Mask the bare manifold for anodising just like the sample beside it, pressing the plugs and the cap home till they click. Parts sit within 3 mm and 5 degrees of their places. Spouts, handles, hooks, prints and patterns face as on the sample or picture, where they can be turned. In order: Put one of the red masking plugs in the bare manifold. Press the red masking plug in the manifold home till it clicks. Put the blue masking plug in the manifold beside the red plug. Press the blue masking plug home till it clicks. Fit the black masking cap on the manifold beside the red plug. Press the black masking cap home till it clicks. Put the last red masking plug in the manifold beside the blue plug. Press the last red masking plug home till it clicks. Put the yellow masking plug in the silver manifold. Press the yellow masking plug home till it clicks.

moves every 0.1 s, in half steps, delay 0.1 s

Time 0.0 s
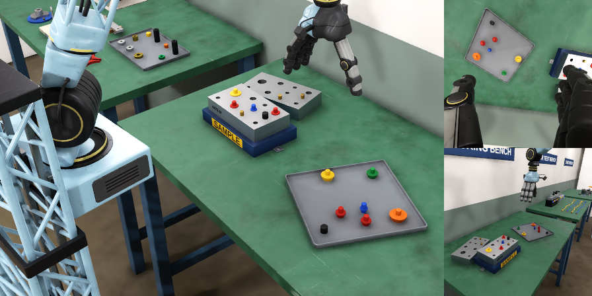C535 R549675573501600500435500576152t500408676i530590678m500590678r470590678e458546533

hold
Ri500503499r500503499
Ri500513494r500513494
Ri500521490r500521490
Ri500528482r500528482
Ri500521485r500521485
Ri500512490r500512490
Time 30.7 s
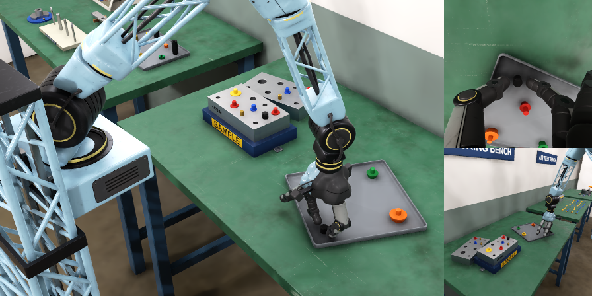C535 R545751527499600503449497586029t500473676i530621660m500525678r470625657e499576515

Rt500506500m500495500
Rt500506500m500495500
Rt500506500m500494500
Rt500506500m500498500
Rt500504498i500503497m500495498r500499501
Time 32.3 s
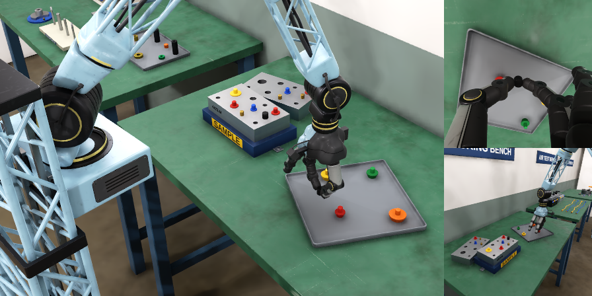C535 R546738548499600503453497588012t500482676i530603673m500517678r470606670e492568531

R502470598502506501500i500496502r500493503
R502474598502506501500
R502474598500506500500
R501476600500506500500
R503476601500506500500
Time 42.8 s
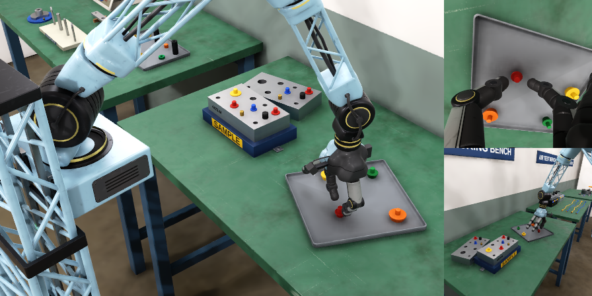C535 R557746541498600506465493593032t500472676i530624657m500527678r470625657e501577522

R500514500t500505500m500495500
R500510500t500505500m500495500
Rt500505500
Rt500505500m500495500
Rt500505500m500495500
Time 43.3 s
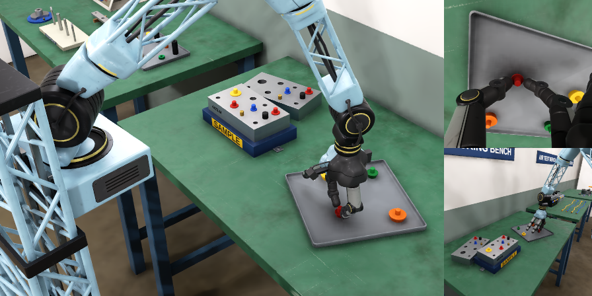C535 R557749541498600506465494593018t500478676i530624657m500520678r470625657e503579522

Rt500505500
Rt500505500m500495500
Rt500505500m500499500
Rt500501500
Rt500503498i500498502m500493497r500497502
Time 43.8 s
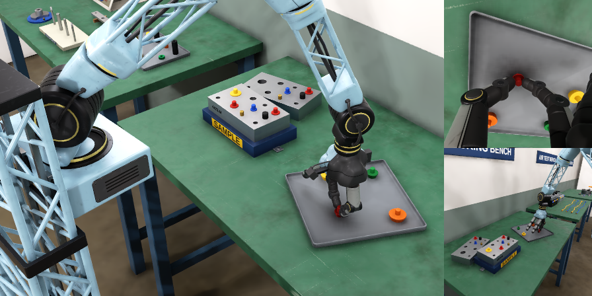C535 R557749541498600506465494593010t500483676i530624657m500517679r470625657e503579522

R499498502t500506497i500493505m500487495r500493506
R497488512t500508496i500493506m500485494r500493506
R494476524i500492506m500487495r500492506
R488466543t500508497i500492506r500492506
R484462563i500492506r500492506
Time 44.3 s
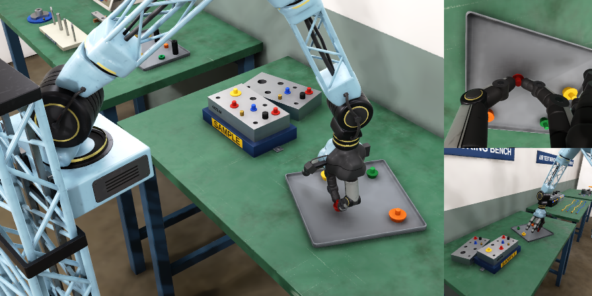C535 R556745544498600506465494593008t500484675i530617664m500515678r470616664e501577523

R479458580i500492505r500492505
R476458592i500492505r500492505
R475458596i500492505r500492505
R476462596i500492505r500492505e468476560
R476464598i500492504r500492505
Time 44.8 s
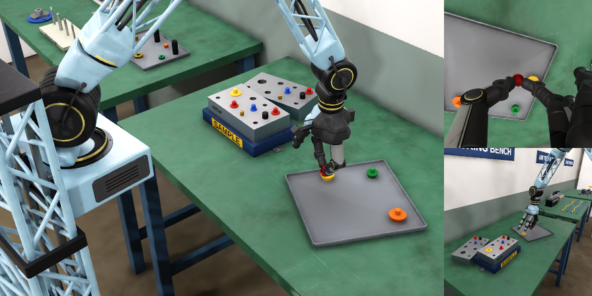C535 R551735565499600506465494593008t500484675i530606671m500515678r470606671e493569536

R475466600
R476468598
R476470598i500496502r500499500
R475472600
R473474599
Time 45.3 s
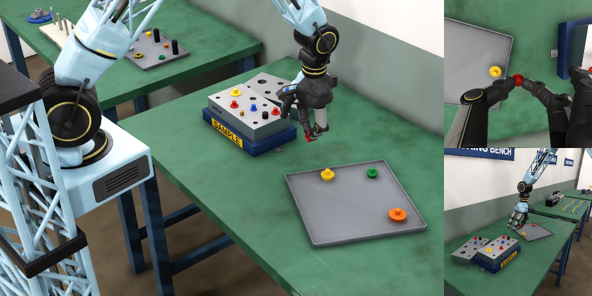C535 R544725595499600506465494593008t500484675i530597676m500515678r470598675e485565551

R475476600r500498501
R475476600
R474480602
R474482602
R474486602
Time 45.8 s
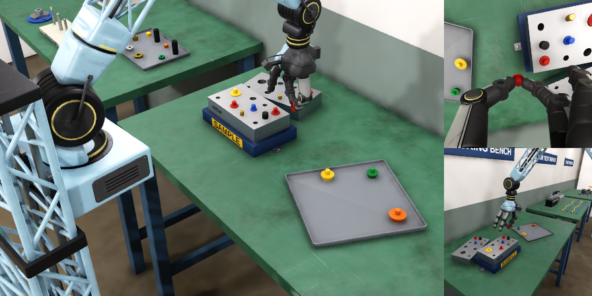C535 R536719622498600506465493593008t500484675i530595677m500515678r470596676e479564565

R474488602
R474490602
R476494603
R476502603
R476508603
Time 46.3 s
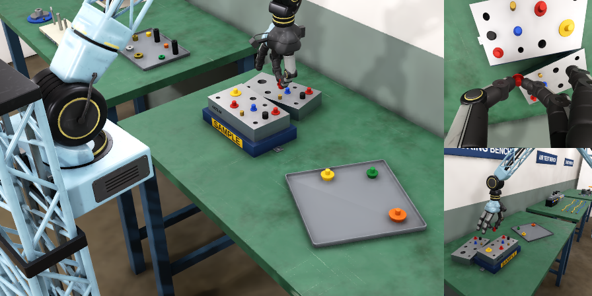C535 R530717650498600506465493593008t500484675i530595677m500515678r470596676e476569579

R474520602e492538566
R474530598e493544569
R477544586
R484556569
R490560544
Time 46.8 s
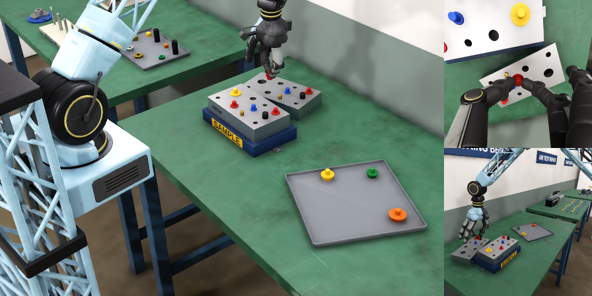C535 R523723674498600506465493593008t500484675i530595677m500515678r470596676e475580597

R494558524
R498544510
R498528504
R500512500
hold
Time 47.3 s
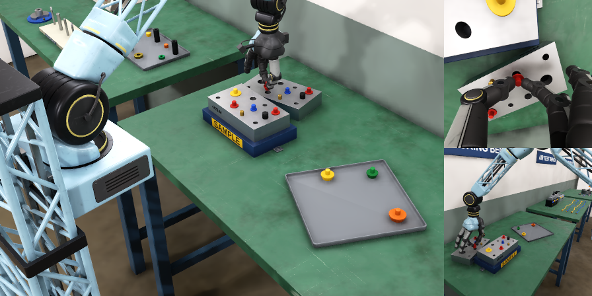C535 R522737681498600507465493593008t500484675i530595677m500515678r470596676e477589604

hold
hold
R501502498
R502504496501500503500
R502506496
R501508498
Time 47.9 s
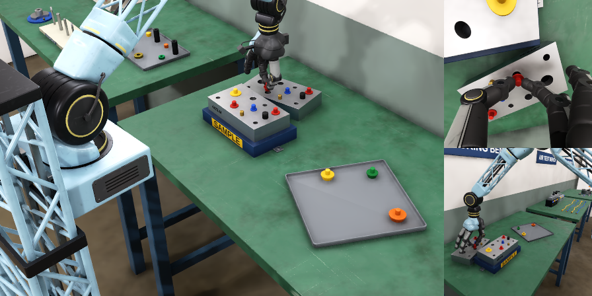C535 R522737681498600507465492593008t500484675i530595677m500515678r470596676e478590604

R497508501
R498508499
R501508498
R501508498
R500508500
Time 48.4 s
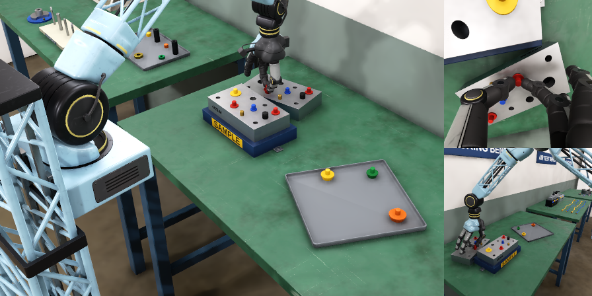C535 R522739681497600507465492593008t500484675i530595677m500515678r470596676e479591604

R500506500
hold
hold
hold
R500500500502500501500t500504499m500493498
Rt500501500m500499500
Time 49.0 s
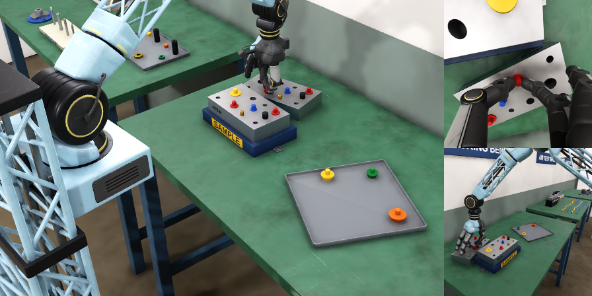C535 R522741681497600507465492593008t500484675i530595677m500515678r470596676e479592605

Rt500499500m500501500
hold
Rt500499499m500501499
Rt500498500
Rt500494500i500502499m500505500r500502499
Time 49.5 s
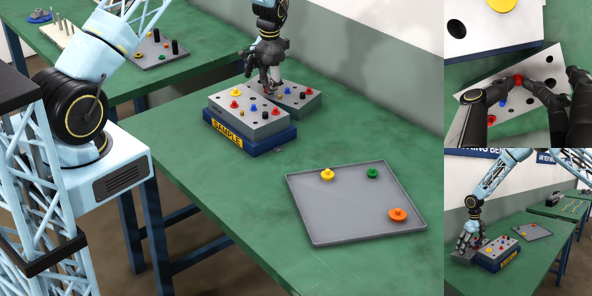C535 R522741681497600508465491593011t500482676i530595677m500517678r470596676e480592604

R500498500t500489500i500516491m500508500r500515492
R498488504498500499500t500488500i500519489m500511500r500520488
R496480509494500498500i500519488m500508500r500520487
R491474520493500497500t500495500i500516489r500515488
R487476531491500496500i500512491r500511491
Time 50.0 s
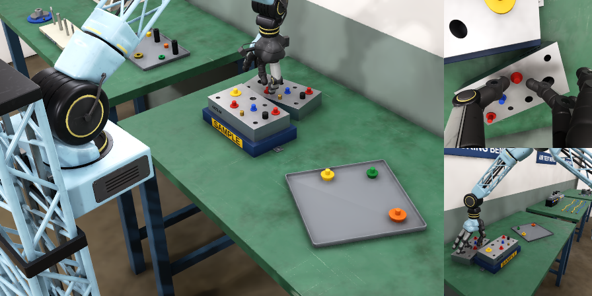C535 R522738682498600506465493593032t500471676i530611667m500526678r470613666e478591605

R485486535491500496500i500508493
R486496533493500497500i500504497
R492508518i500504496
R498516504r500501499
R501524498i500502498
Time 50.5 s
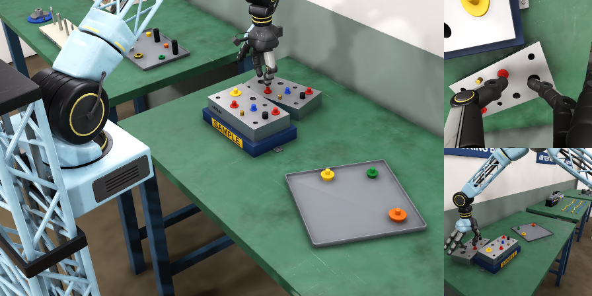C535 R518736689500600500465500594036t500469676i530623659m500528678r470624658e472594612

R501526498
R500532500t500499501
R499538502
hold
R499536502t500498503
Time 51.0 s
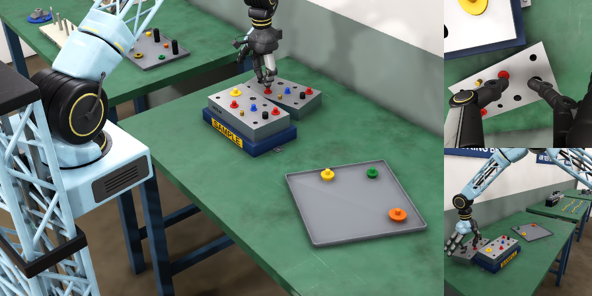C535 R519738689501600498465502594034t500471674i530625657m500528678r470624657e472595614

Rt500497503
hold
R501530498t500497504
R504504486504498502500
R511476470502498501500t500496504
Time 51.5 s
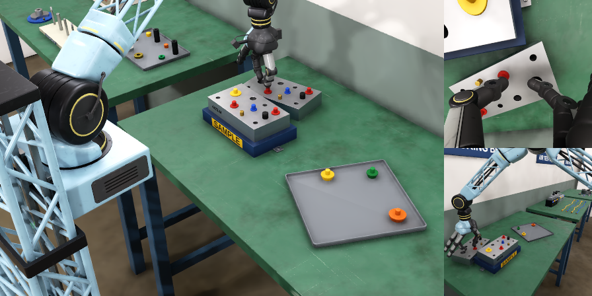C535 R519738689502600497465503594034t500471674i530625657m500528678r470624657e471596615

R519462445504496502500
R526456424506494502500t500499500
R529466410506492502500t500501498
R531474407504492502500t500502498
R531476402503492503500
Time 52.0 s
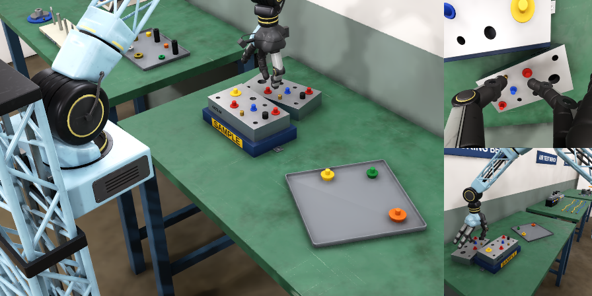C535 R523730676502600499462502592037t500467678i530625657m500528678r470625657e474584602

R531478400503492503500
R534482399503492503500
R534484399501492503500
R534488399502492501500e513472438
R531490400502492501500
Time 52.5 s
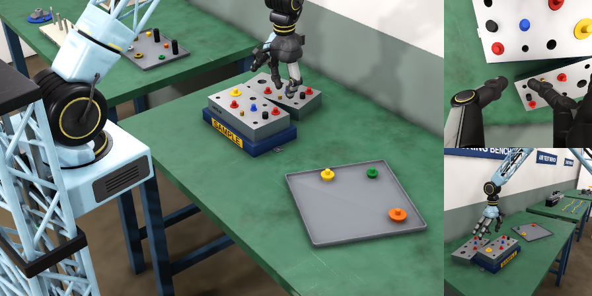C535 R533724646500600502454498589036t500469676i530625657m500528678r470625657e479573583

R531494400501492503500
R534496399503492503500
R535500397503492503500
R532502399501492503500
R531506400501492503500
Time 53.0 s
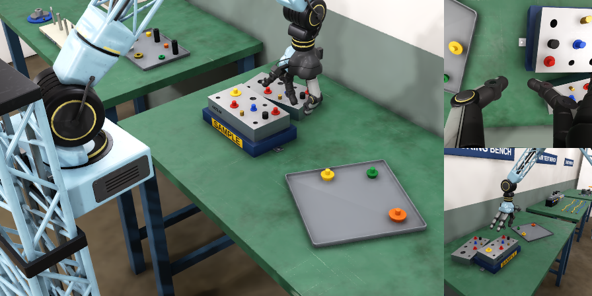C535 R542723619498600505447495584036t500469676i530625657m500528678r470625657e484568564

R533512401504492502500
R533522401504492502500
R533530403501492503500
R530540415501492503500
R524550428502492501500
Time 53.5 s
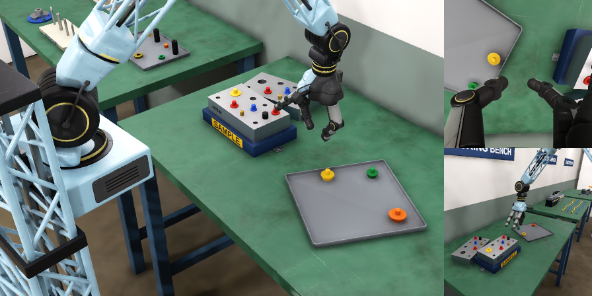C535 R549726594496600507441492580036t500469676i530625657m500528678r470625657e492569547

R517556449502492501500
R511552470501494503500
R506540485502496501500
R501528494
R499514497500498500500
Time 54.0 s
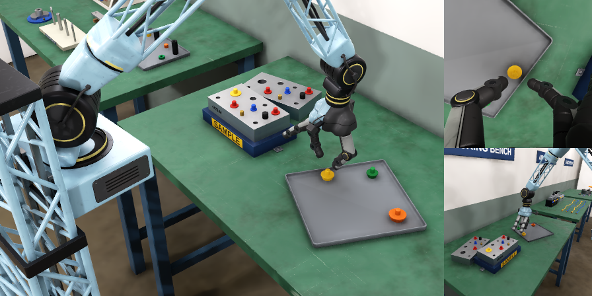C535 R555741580493599508435489576036t500469676i530625657m500528678r470625657e501578538

hold
R500500500
hold
Rt500502500m500499500
R500510500t500505500m500496500
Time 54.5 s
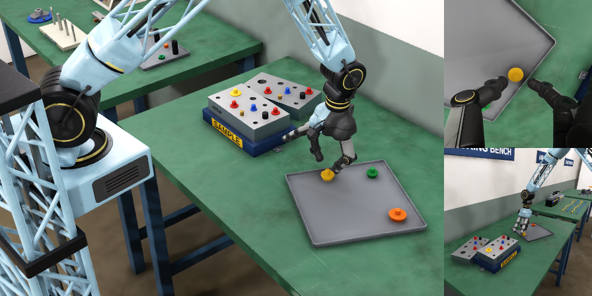C535 R555742579493599508435489575036t500469676i530625657m500528678r470625657e502579538

R500522500
R500526500t500505500m500496500
R500522500t500505500m500496500
R498514499t500505500m500496500
R500508500t500505500m500496500
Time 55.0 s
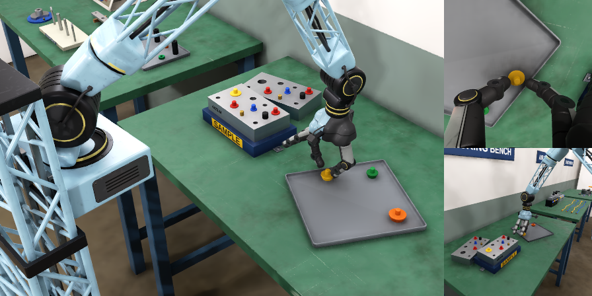C535 R555747579493599508435489575026t500475676i530625657m500524678r470625657e505582539

R499504502t500505500m500496500
Rt500505500m500496500
R500500500t500505500m500496500
Rt500505500m500496500
Rt500505500m500501500
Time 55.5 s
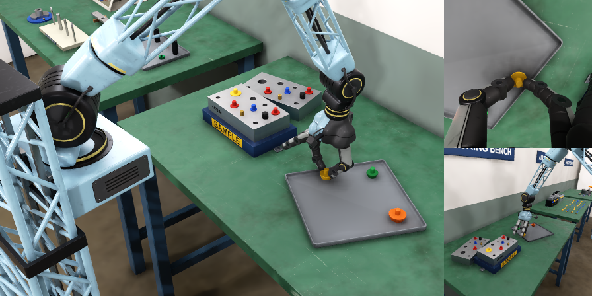C535 R554748579493599508435489575014t500481676i530625657m500518678r470625657e505583539

Rt500505500m500501500
Rt500502499i500499501m500496499
Rt500503498i500495504m500489496r500495504
R499498502t500506497i500493506m500484494r500493506
R499484502t500507497i500493506r500493506
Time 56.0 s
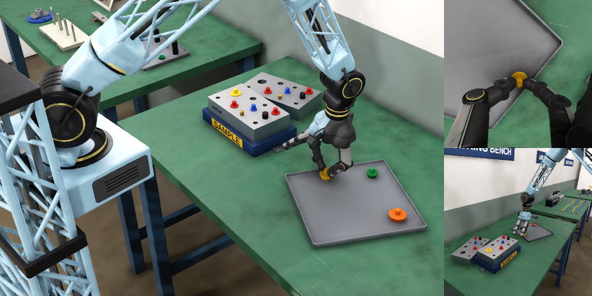C535 R555748579493599508435489575009t500485676i530624658m500518678r470624657e505583539

R498466504i500492506m500487496r500492506e481476505
R495446511t500508497i500492506m500488496r500492506
R492434523i500492506r500492506
R488428543i500492505r500492505
R481428559i500492505r500492505
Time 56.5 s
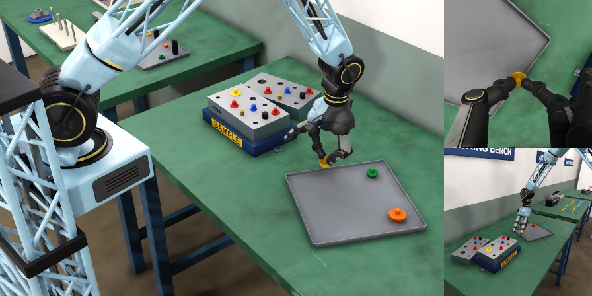C535 R554738582494599509435489575008t500485676i530612667m500516678r470612667e499576540

R476438577i500492505r500492505
R472452586i500492505r500492505
R472464590i500493504r500492504
R471474594
R470480596
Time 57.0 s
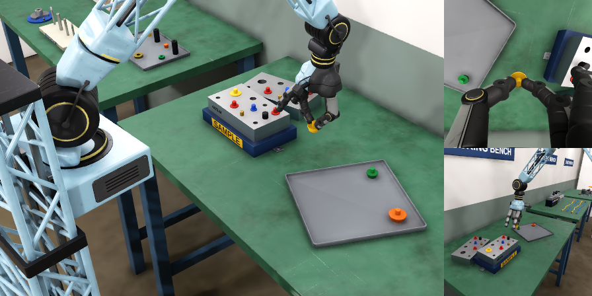C535 R547723603493599508435489575008t500485676i530601674m500516678r470601674e490568549

R472486597i500498501r500496501
R472492597
R469498598
R469502598
R469504598
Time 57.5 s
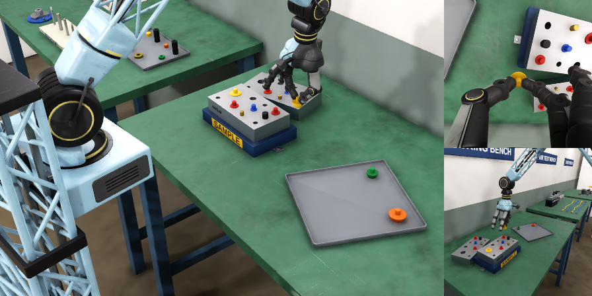C535 R540719626493599508435489575008t500485676i530598675m500516678r470594676e487570563

R469506598
R470510596
R472512597
R472514597
R470518596
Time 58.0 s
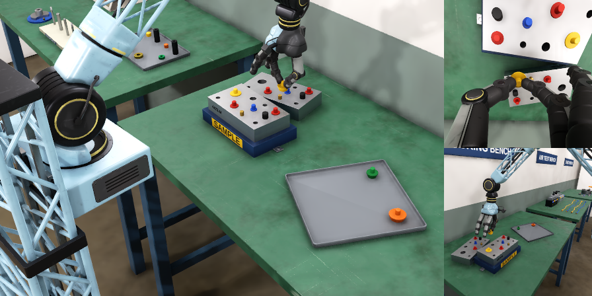C535 R531721656493599508435489575008t500485676i530598676m500516678r470594676e485576579

R470520596e486536568
R470522596e484540567
R471526594
R474530587
R476530581
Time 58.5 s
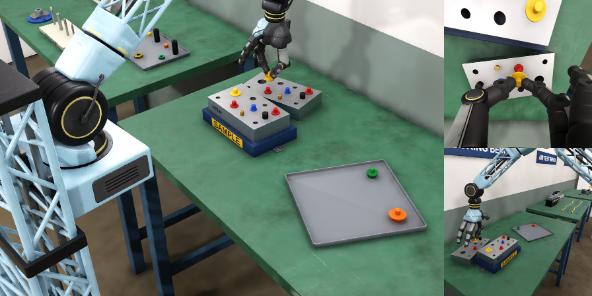C535 R523727682493599508435489575008t500485676i530598676m500516678r470594676e482588597

R478530567
R483528551
R490524533
R496520516
R498512506
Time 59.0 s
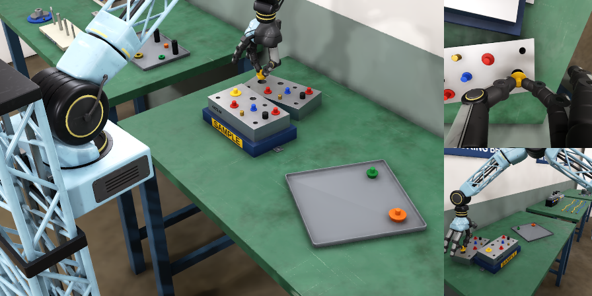C535 R518735699493599508435489575008t500485676i530598676m500516678r470594676e481599609

hold
hold
hold
R501502498493500495500
R499502497488500493500
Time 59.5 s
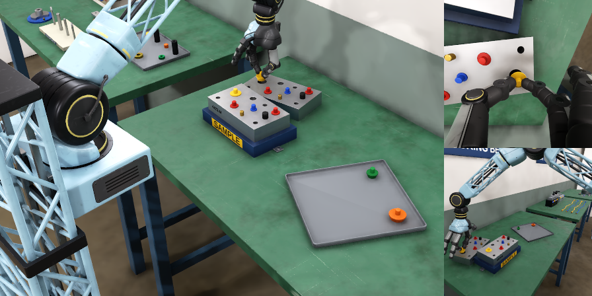C535 R518737699493599509435489575008t500485676i530598676m500516678r470594676e481600609

R498504499492500494500
R501504498
R503506497
R501508498
R498510499498500499500
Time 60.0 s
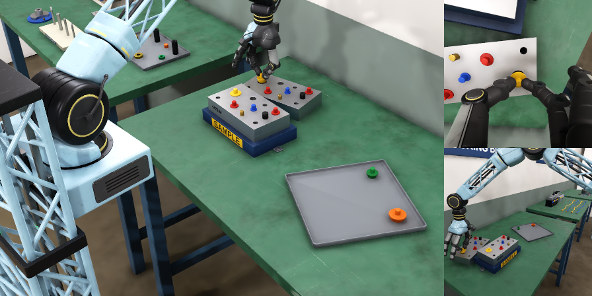C535 R518738699497600503434495575008t500485676i530598676m500516678r470594676e478601613

R501508498
R500506500
R500506500
hold
hold
